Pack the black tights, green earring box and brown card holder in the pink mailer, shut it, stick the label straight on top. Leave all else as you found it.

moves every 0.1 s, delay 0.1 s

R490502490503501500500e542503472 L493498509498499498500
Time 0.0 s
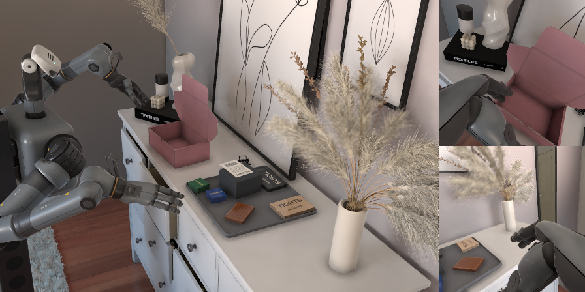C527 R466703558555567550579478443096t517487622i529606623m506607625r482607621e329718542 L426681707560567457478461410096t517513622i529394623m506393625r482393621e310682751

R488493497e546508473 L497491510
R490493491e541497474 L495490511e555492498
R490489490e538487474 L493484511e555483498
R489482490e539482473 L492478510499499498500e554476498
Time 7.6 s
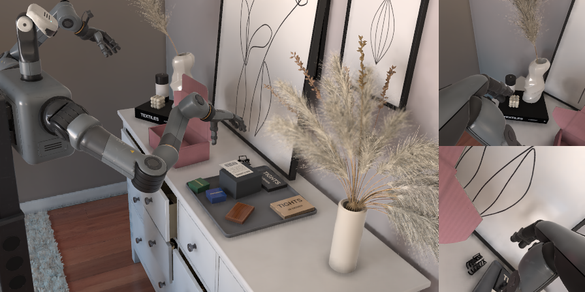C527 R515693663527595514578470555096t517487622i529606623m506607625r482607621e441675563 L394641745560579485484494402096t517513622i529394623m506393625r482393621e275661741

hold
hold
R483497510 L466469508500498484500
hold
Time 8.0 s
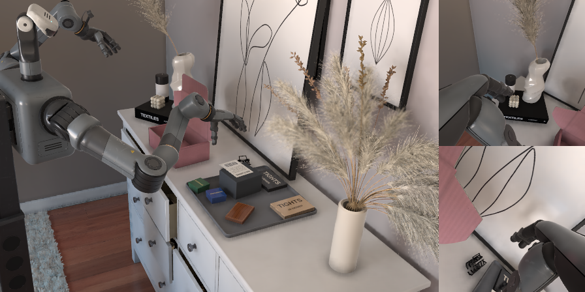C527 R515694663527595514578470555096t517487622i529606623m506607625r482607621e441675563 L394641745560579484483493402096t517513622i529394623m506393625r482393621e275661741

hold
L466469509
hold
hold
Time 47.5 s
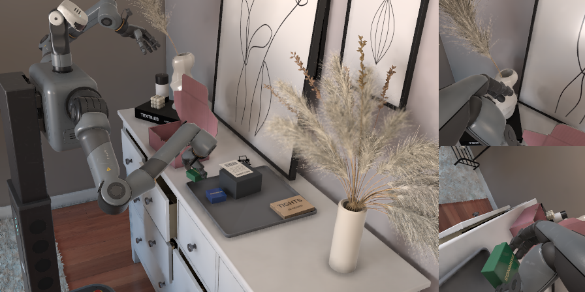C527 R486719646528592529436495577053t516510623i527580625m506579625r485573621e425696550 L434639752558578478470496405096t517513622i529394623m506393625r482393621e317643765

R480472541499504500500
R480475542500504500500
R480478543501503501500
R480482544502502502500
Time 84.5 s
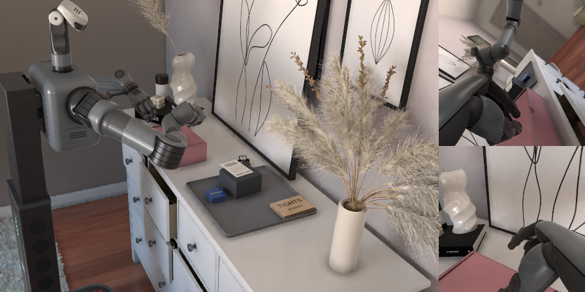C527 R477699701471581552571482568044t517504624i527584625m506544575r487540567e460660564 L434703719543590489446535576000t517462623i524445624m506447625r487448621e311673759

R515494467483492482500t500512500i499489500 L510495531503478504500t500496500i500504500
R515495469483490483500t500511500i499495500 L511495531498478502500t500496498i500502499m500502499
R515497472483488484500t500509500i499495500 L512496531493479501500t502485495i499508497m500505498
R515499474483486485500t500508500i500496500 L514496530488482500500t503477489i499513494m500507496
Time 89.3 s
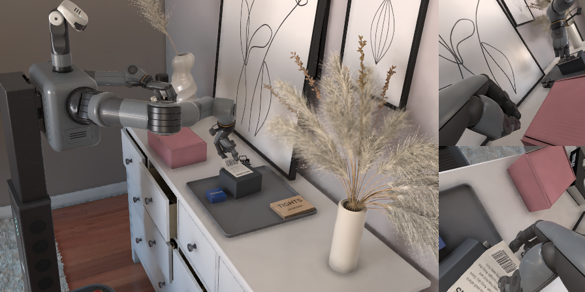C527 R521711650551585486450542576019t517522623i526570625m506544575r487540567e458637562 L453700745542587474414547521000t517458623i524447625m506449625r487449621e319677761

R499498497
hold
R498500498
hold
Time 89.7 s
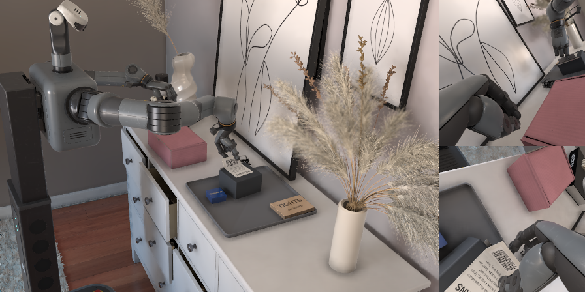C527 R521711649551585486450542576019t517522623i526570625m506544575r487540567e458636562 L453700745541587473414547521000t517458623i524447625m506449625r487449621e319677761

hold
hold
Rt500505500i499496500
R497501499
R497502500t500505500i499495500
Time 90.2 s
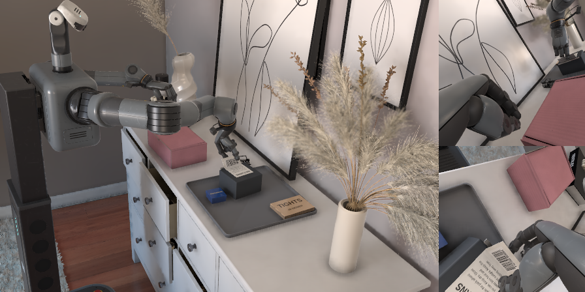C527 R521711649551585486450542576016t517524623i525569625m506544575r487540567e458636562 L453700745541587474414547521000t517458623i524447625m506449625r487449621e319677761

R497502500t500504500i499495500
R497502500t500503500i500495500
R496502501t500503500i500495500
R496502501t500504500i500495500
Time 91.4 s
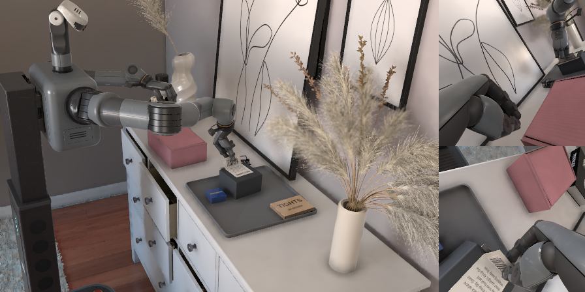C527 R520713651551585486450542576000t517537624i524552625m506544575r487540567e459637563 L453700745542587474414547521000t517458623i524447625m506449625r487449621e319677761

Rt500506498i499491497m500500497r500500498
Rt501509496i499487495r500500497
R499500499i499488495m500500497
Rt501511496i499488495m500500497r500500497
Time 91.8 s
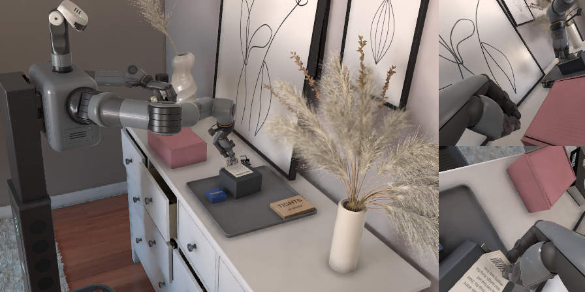C527 R520713651551585486451542576000t517538623i524551625m506544572r487540565e459637563 L453700745542587474414547521000t517458623i524447625m506449625r487449621e319677761

Rm500500497r500500497
Rm500500497r500500497
Rm500500497r500500497
Rm500500497r500500497
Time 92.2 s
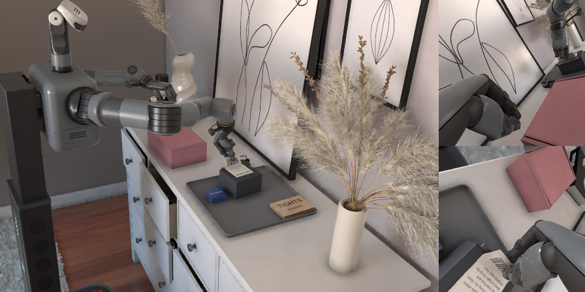C527 R520712651551585486451542576000t517539623i524551625m506544569r487541561e459637563 L453700745542587474414547521000t517458623i524447625m506449625r487449621e319677761

Rm500500497
R499499498m500500497r500501498
R500496496
R501492495
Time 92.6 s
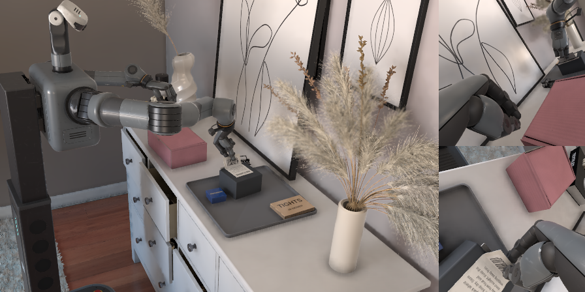C527 R520712651551585486451542576000t517539623i524551625m506544565r487541558e459637562 L453700745542587473414547521000t517458623i524447625m506449625r487449621e319677761

R501490494m500501499r500501499
R502489493
R501489493t502508498i500492497r500501499
R501486493t502505499i500496498
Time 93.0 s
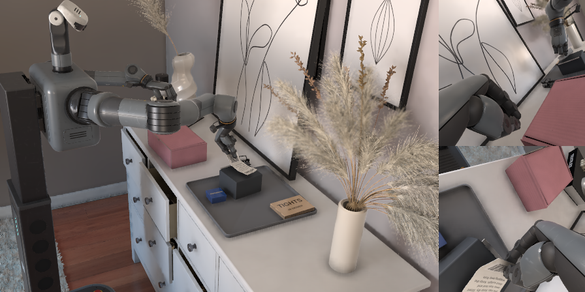C527 R522708649551585486451542576000t516540623i524549624m506545564r487542557e457635561 L453700745541587474414547521000t517458623i524447625m506449625r487449621e319677761

R501483493t502503500i500496499m500499501r500500501
R501481493m500499502r500499502
R502480493t502503499m500499503
R502480493r500499502e517503525
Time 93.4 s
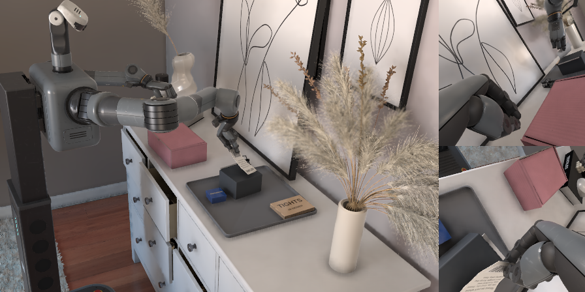C527 R523700646551585486451542576000t516539623i524550625m506544565r487542558e456633560 L453700745542587473414547521000t517458623i524447625m506449625r487449621e319677761

R502480493
R497480497500497500500
R489481505501494501500
R479482517501490502500
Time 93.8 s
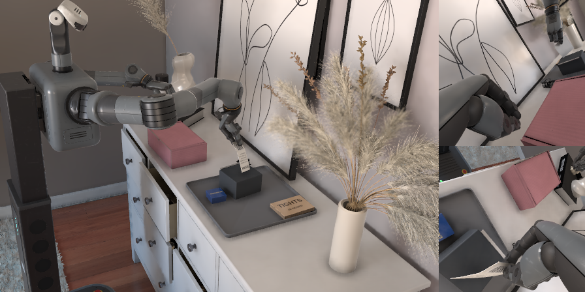C527 R524691645551585487449542575000t516539623i524549625m506544567r487541560e454630559 L453700745541587474414547521000t517458623i524447625m506449625r487449621e319677761

R469483529501485502500
R461486537502482503500t503505499
R459489539503481503500i500495498
R458492539503481502500t503506498i500494497r500501499e526508544
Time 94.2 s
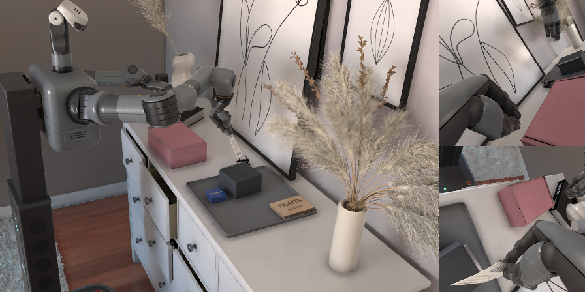C527 R512685659549587500432538563000t516539623i524549625m506544567r487541560e458630564 L453700745541587474414547521000t517458623i524447625m506449625r487449621e319677761

R458495539503481501500t503507498i500493497m500500499
R458497538504481500500t503507498i499492497m500501498r500501498
R458500538504481500500t503508498i499491497
R460501537505481500500t503509497i499489496m500501498r500501498
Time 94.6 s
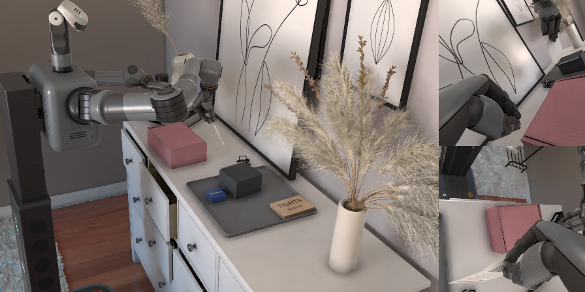C527 R493683680546587519415535540000t516540623i524549625m506545565r487542558e464631573 L453700745541587474414547521000t517458623i524447625m506449625r487449621e319677761

R462503536505482501500e519514550
R465505535506483501500e516513548
R467507533507483500500m500500499
R469509532508483499500
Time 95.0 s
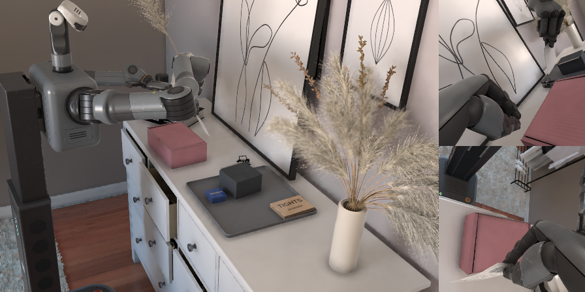C527 R480685695539585535408533521000t516539623i524549624m506545564r486543557e469634585 L453700745541587474414547521000t517458623i524447625m506449625r487449621e319677761

R471511530508483499500
R475511527508485500500
R479509523507488500500
R485506515505492500500
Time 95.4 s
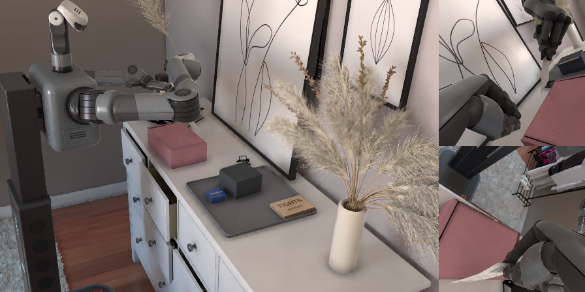C527 R469689709529580552406533502000t516539623i524549624m506545563r486543557e472640595 L453700745541587474414547521000t517458623i524447625m506449625r487449621e319677761

R492502505502496500500
hold
R499499498
hold
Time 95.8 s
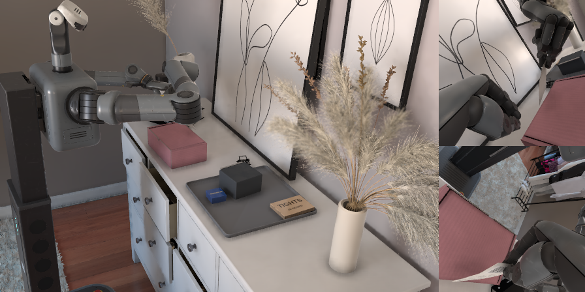C527 R466690712526579556406533498000t516539623i524549624m506545563r486543557e472642596 L453700745542587474414547521000t517458623i524447625m506449625r487449621e319677761

R498502499501501500500e501506516
R497506499502503500500
R495510497503505499500 L499502499500501500500
R493513495504505499500 L502503492501504500500
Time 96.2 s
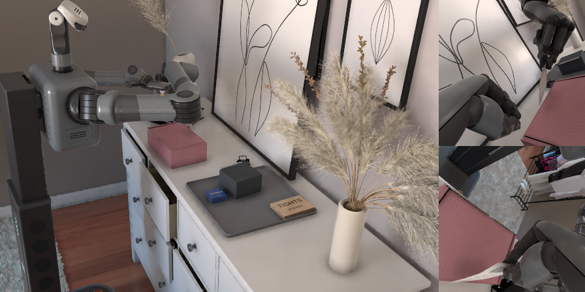C527 R465693712528577557406533502000t516539623i524549624m506545563r486543557e472642594 L453700744541587473414547521000t517458623i524447625m506449625r487449621e320677761

R492513495504504500500 L506505486501506501500
R491513494503503499500 L510507482501509501500
R491513494502502498500 L512508480502510501500
R490513494502501498500 L512508479502510502500
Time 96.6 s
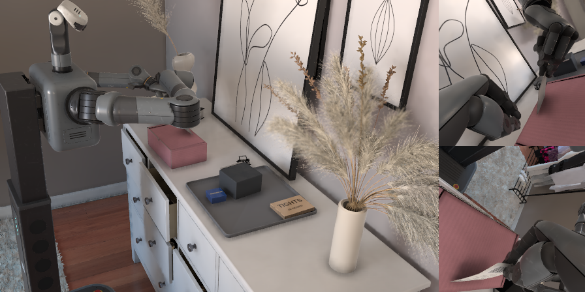C527 R462698710531574559406533508000t516539623i524549624m506545563r486543557e471644590 L457703738537588470417545532000t517458623i524447625m506449625r487449621e329680762

R490514493502501498500t504510496i499491496 L511508479502510502500
R491514493501500497500 L511507478502511502500
R492514494501500497500 L512507478502511502500
R492515495501500497500 L512507479501510501500
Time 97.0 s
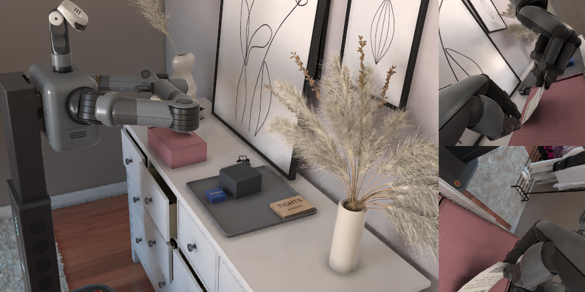C527 R459703708534572560407536509000t516540623i524549624m506545563r486543557e471646588 L462706728528590467422541546000t517458623i524447625m506449625r487449621e341682762

R493515496501500497500 L511507481501509501500
R494513496501500498500 L509506484501508501500
R495510497501500499500 L505504489501505501500
hold
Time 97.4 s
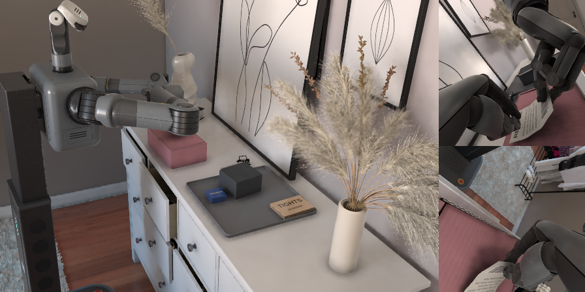C527 R457708707535570562408538509000t516540623i524549624m506545563r486543557e471649587 L467709720522591465428539557000t517458623i524447625m506449625r487449621e350684761

R498502499500500499500 L498500499
R498501499
hold
R500501499498501502500 L499501499
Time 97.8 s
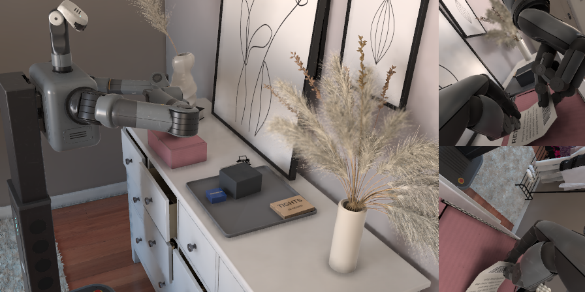C527 R457709707536570562408539509000t516540623i524549624m506545563r486543557e471649587 L467709719521591465428539558000t517458623i524447625m506449625r487449621e350684761

R502500500495501507500e503502524 L501504497
R502499501492500511500 L502506494e528508491
R502499502492500512500 L502508492
R501498502492500512500e503510530 L501510494
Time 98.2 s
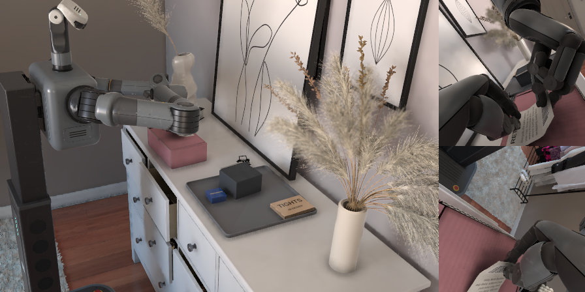C527 R458709707525580555404525507000t516540623i524549624m506545563r486543557e471649591 L468712717521591465428539558000t517458623i524447625m506449625r487449621e351686760

R502498501492500512500 L500508496
R501498501491500512500 L499508497
R500499501491500512500 L499507499
R498499500494499510500 L498507500501500500500
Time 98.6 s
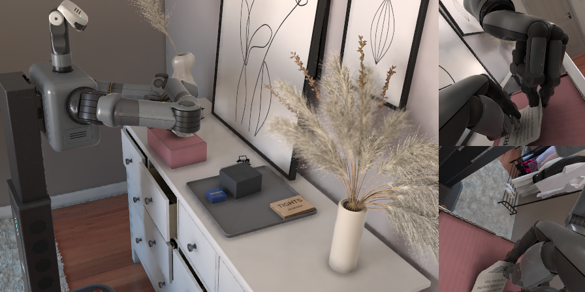C527 R459708708511588546401510505000t516540623i524549624m506545563r486543557e472650596 L469714715521591465428539558000t517458623i524447625m506449625r487449621e352687759

L498507501
L498507500t501488495i499509497m500504498
R497500499 Lt503478489i499516493m500508496
Rt505510497 Lt504473485i498519491m500510495
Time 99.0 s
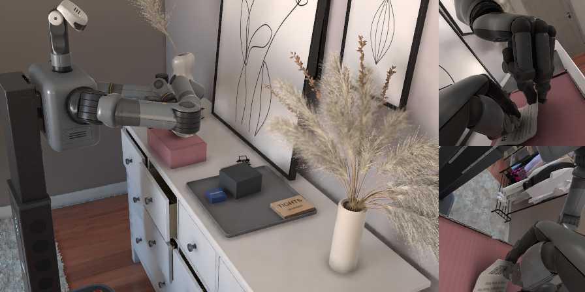C527 R458708708504590544400503504000t516539623i524549624m506545563r486543557e472651598 L469715716522591465428539558000t517455622i524446625m506449624r487449621e352687759

hold
Lm500509496
Rt503505499i500495498 Lt505476487
Rt500500499i500500501
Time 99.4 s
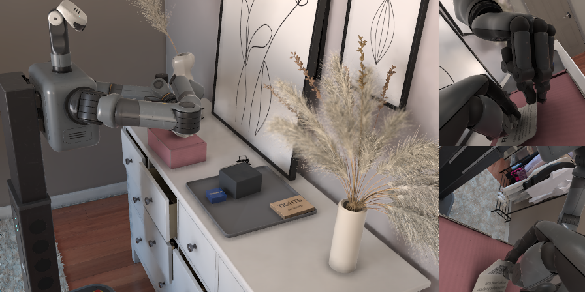C527 R458708708505590543400503504000t516539623i524549624m506545563r486543557e472651598 L469715715522591466429539558000t516453621i524447625m506449624r487449621e352688759

Rt500499500i500501500
Rt500498500i500502500
Rt500498500i500503500 Lt504478489i499516492m500508496
Rt501498500i501508502 Lt503486493i499511495m500506498
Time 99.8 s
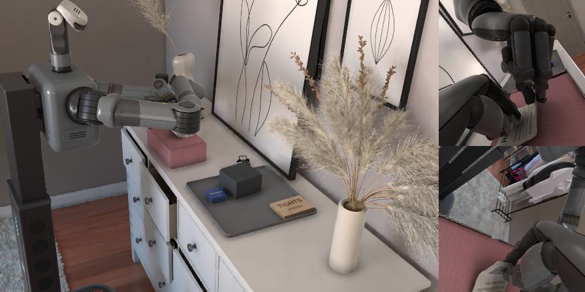C527 R458708708505590543400503504000t515536623i524548624m506545563r486543557e472651598 L469715716522591465429539558000t516453621i524447625m506449624r487449621e352688759

Rt501492500i501513500m500499504r500498504 Lt501494497i499506498m500503499
Rt502491500i502519499m500498507r500498506 Lt500502500i500502500m500501501
Rt501495501i502521498m500498507r500498507 Lt500504500i500501500m500500501
Rt500500501i501511500m500500506r500499505 Lt501497498i500504498m500501500
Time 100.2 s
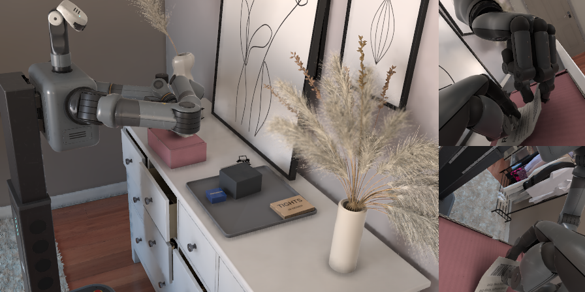C527 R458708708505590543400503505007t517529623i525561624m506543568r487541561e472651597 L469715716522591466428539558000t516456622i524446625m506449624r487449621e352688759

R496502499t500502500i500499501m500501505r500499504 Lt502485493i499511495m500505498
R496505498t500502500i499494502 Lt504474487i499517492m500509496
R495506497m500500502 Lt504474487
R494506497499500500500i500497500r500500501 Li499517492
